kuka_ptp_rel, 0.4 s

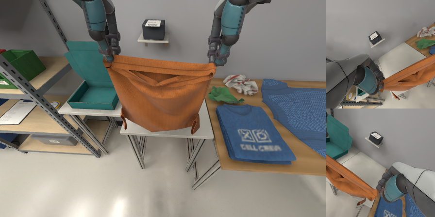R joints 133 53 -69 134 89 -104 81, 515 -140 439, -9 0 -100, 99 -4 -9, 0, tips 20 58 149, 31 67 154, 5 64 152. L joints 130 53 -67 132 87 -102 75, 534 140 442, -9 0 -100, -100 4 9, 0, tips 22 -53 151, 31 -69 154, 6 -66 153. Torso joints 433. Base. Head 0 48. Camera 217 0 585, 67 0 -74, 0 -100 0

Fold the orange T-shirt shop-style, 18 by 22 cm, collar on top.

R: PTP_REL {A1 1.96, A2 1.14, A3 -3.99, A4 1.36, A5 1.68, A6 2.64, A7 1.29}
L: PTP_REL {A1 -0.75, A2 0.63, A3 -0.95, A4 1.19, A5 1.33, A6 0.36, A7 0.99}
SET_torso({t1 -2.5})
